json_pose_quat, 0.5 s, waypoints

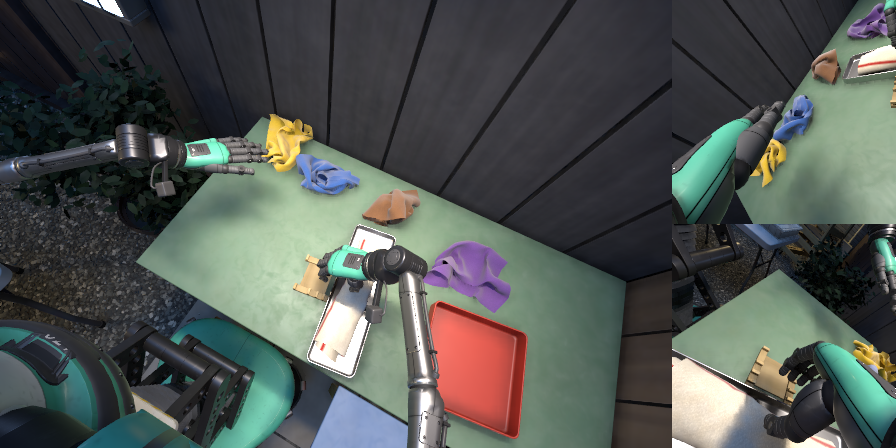R 426 -261 849, -7 0 -100, -4 100 0, 53, tips 15 13 124, 21 80 125, 4 80 125, -12 80 122, -27 84 110. L 516 87 918, 13 -11 -99, -81 56 -17, 30, tips 56 -104 74, 27 -143 97, 4 -154 102, -17 -145 97, -40 -123 85. Base. Camera 238 -305 1560, 41 15 -90, 45 -89 5
{"right": {"position": [0.426, -0.261, 0.849], "rotation": [0.037, 0.020, -0.999, 0.000], "gripper": 0.053, "thumb": [0.015, 0.013, 0.124], "index": [0.021, 0.080, 0.125], "middle": [0.004, 0.080, 0.125], "ring": [-0.012, 0.080, 0.122], "little": [-0.027, 0.084, 0.110]}, "left": {"position": [0.516, 0.087, 0.918], "rotation": [0.033, -0.460, 0.884, -0.079], "gripper": 0.030, "thumb": [0.056, -0.104, 0.074], "index": [0.027, -0.143, 0.097], "middle": [0.004, -0.154, 0.102], "ring": [-0.017, -0.145, 0.097], "little": [-0.040, -0.123, 0.085]}, "base": [0.000, 0.000, 0.000]}

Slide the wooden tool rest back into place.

{"right": {"position": [0.422, -0.212, 0.822], "rotation": [0.006, 0.021, -1.000, 0.000], "gripper": 0.036, "thumb": [0.015, 0.020, 0.124], "index": [0.021, 0.070, 0.125], "middle": [0.004, 0.071, 0.125], "ring": [-0.012, 0.071, 0.122], "little": [-0.027, 0.078, 0.110]}, "left": {"thumb": [0.056, -0.104, 0.075], "little": [-0.040, -0.122, 0.086]}}
